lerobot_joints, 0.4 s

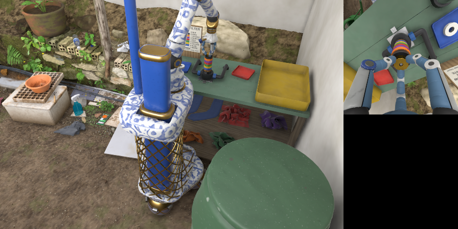R joints 33 20 17 114 -8 48 -39, 444 -127 192, 0 0 -100, 88 47 0, 25, tips 0 -20 146, 19 10 146, -18 10 146. Torso joints 570. Base. Camera -1115 -417 1041, 70 25 -66, 33 -94 0
{"j1.pos": 32.9, "j2.pos": 19.7, "j3.pos": 17.2, "j4.pos": 113.9, "j5.pos": -8.0, "j6.pos": 47.6, "j7.pos": -39.1, "grip.pos": 18, "thumb_x.pos": 0.0, "thumb_y.pos": -19.7, "thumb_z.pos": 146.2, "index_x.pos": 18.8, "index_y.pos": 9.7, "index_z.pos": 145.7, "middle_x.pos": -17.6, "middle_y.pos": 10.5, "middle_z.pos": 146.4, "t1.pos": 569.6, "forward.pos": 0.0, "left.pos": 0.0, "turn_left.pos": 0.0}

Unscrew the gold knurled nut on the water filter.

{"j1.pos": 41.1, "j2.pos": 21.0, "j3.pos": 27.3, "j4.pos": 113.5, "j5.pos": -13.1, "j6.pos": 48.4, "j7.pos": -87.2, "grip.pos": 7, "thumb_x.pos": 0.0, "thumb_y.pos": 9.7, "thumb_z.pos": 128.2, "index_x.pos": -15.3, "index_y.pos": -9.8, "index_z.pos": 119.8, "middle_x.pos": 18.8, "middle_y.pos": -9.7, "middle_z.pos": 117.7, "t1.pos": 569.6, "forward.pos": 0.2, "left.pos": 0.0, "turn_left.pos": 0.0}
